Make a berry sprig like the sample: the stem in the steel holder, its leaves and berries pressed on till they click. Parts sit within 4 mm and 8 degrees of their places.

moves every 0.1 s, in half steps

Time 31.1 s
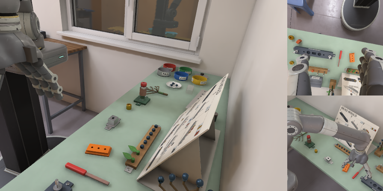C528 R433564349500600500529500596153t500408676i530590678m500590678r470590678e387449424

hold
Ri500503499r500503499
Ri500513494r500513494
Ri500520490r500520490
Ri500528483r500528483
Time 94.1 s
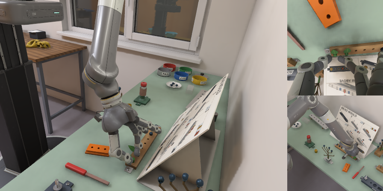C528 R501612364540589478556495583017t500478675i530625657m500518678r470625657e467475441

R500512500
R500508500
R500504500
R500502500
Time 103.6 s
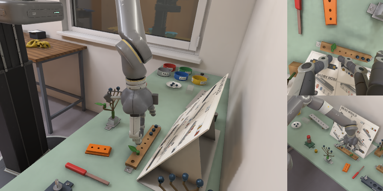C528 R506603375513599496519502598015t500480675i530623659m500518678r470625657e468473452

R501550481
R497532488
R498520494
R499514498
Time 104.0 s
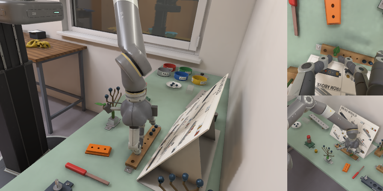C528 R506610372513599496519502598015t500480675i530623659m500518678r470625657e469480448

hold
hold
hold
hold
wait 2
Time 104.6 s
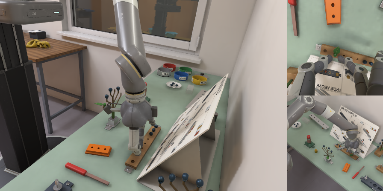C528 R506610372514599496519502598015t500480675i530623659m500518678r470625657e469481447

hold
R498508501500502500500
R498516501
R500516500500502500500
R499510498
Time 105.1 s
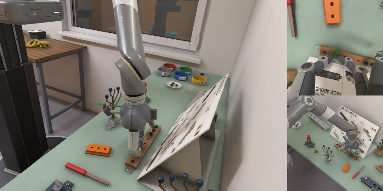C528 R506613372513599496520502598015t500480675i530623659m500518678r470625657e469483447

R498508501
R500506500
hold
Rm500501500
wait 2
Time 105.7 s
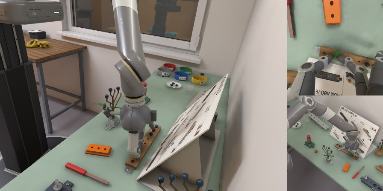C528 R506614372513599496521502598015t500480675i530623659m500518678r470625657e469483447

Rm500501500
hold
hold
Rt500504500i500502498m500496500
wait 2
Rt500501500m500499500
Rt500503499i500501499m500495498r500497503
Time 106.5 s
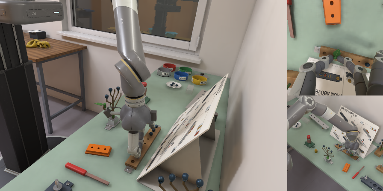C528 R506614372513599495521502598010t500483676i530622660m500515678r470625657e469483447

Rt500505498i500496503m500492497r500493506
R500498500i500492506r500493506
R500494500i500492506r500492506
R500490500i500495504r500492506
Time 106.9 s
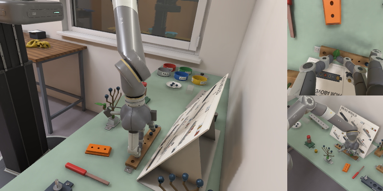C528 R506614372513599495521502598007t500483675i530611668m500513677r470617663e469483447

R498488501i500499501r500492506
R498484501i500500499r500492505
R499480502i500499500r500492505
R496472509500502500500t500505498r500492505e502482522
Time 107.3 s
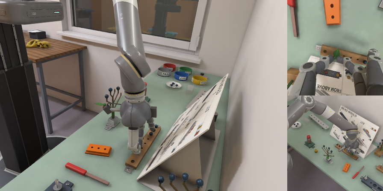C528 R506610372514599495521502598007t500483675i530606672m500513677r470607670e469480448

R489464521500504500500r500492505e502470532
R481452538500508500500r500492504
R472434551500518500500
R463426557501524502500
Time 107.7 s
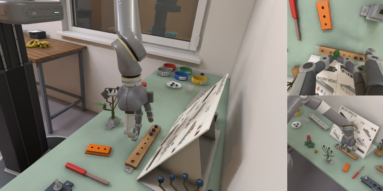C528 R502599380514599494528502596006t500484675i530602674m500513677r470598675e468469458

R459426558501528502500r500497501
R456428559500530500500
R451430558500532500500
R445434558501534502500
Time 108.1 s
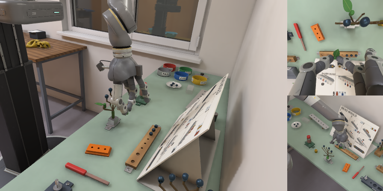C528 R492583393513599491549502587006t500484675i530602674m500513677r470595676e463452473

R441438559502534501500e461438566
R436446556502532501500e459444565
R428458558501532502500
R426480559500532500500
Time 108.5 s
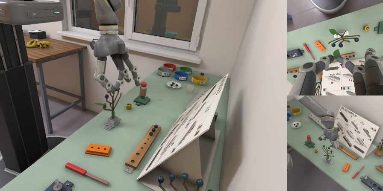C528 R477571406511599489569501572006t500484675i530602674m500513677r470595676e454438487

R431512561500530500500
R454544560501528502500
R486570555501526502500e514538529
R510578545500520500500e525552523
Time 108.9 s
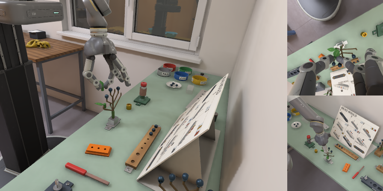C528 R467577417509599487582501557006t500484675i530602674m500513677r470595676e452439495

R524570535500512500500e522550515
R525550524e517538508
R520532513e511526501
R514518505502500499500e508516498
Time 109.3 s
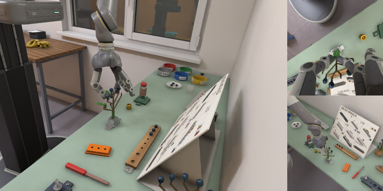C528 R472591425507599486586501550006t500484675i530602674m500513677r470595676e455448497

R510510497
R507504496
hold
hold
